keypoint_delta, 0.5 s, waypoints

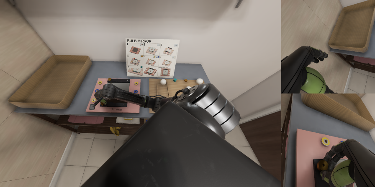R -258 576 327, -2 100 2, -83 -2 56, 11, tips 16 34 123, 23 67 125, 5 53 122, -10 43 56, -22 42 50. L -487 168 40, 0 100 0, 70 0 -72, 96, tips 15 12 123, 21 -106 124, 4 -106 125, -13 -107 122, -28 -104 102. Base. Head -44 55. Camera 619, 0 82 57, 100 0 0

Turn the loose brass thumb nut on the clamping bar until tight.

R501500501489500505507500493t508523491i498479493m500495498r500500500l500500500 L500500500500500500500500500 B500500500 E501500
